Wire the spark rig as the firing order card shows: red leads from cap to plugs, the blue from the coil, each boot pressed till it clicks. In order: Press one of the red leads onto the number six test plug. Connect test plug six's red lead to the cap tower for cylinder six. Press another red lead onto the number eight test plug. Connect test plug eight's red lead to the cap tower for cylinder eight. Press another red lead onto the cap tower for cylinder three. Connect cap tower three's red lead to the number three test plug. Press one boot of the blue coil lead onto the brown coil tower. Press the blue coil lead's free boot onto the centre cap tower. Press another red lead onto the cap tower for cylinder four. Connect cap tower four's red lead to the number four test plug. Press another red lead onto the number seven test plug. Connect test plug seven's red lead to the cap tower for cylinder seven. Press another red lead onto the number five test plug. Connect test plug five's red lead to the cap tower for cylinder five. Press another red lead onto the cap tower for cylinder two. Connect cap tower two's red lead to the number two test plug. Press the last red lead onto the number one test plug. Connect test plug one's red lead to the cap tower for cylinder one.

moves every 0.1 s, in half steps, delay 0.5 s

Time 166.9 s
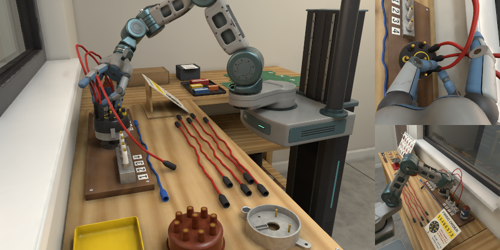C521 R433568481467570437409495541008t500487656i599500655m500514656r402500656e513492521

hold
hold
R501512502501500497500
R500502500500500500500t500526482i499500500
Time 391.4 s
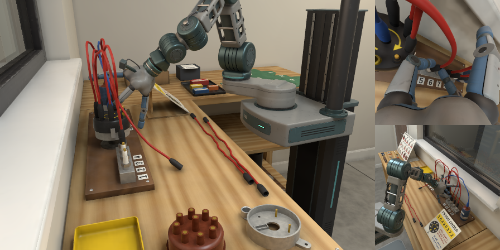C521 R439576503426567506508501600017t500480657i616500644m500516657r385500646e528491536

R500500500t500527481m500461467r507500505
R503498501i493500505m500462468r507500505
R504500500t500525483i493500505r507500505
R504504500i493500505r507500505
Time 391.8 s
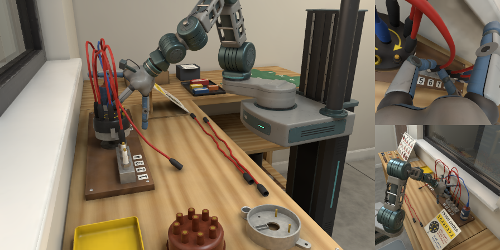C521 R439576503426567506508501600011t500484656i619500642m500513656r379500641e528491536

R502510499i493500505r507500504
R502516499i493500504r507500504
R502520499t500524484i493500504r506500504
R502524499i493500504
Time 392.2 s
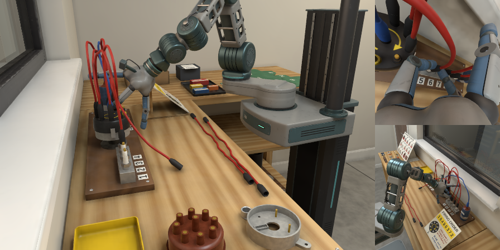C521 R439576503426567506508501600009t500485655i615500646m500513655r385500645e528491536

R502526499i494500503r505500503
R502522499r506500503
R502524499
R502524499503498496500
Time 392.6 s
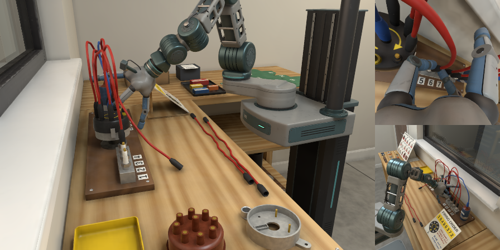C521 R439577503425566505508501600009t500485655i606500651m500513655r393500650e528491535

hold
hold
R500512500501500497500
R501502502499500498500t500518489i499500500m500469478
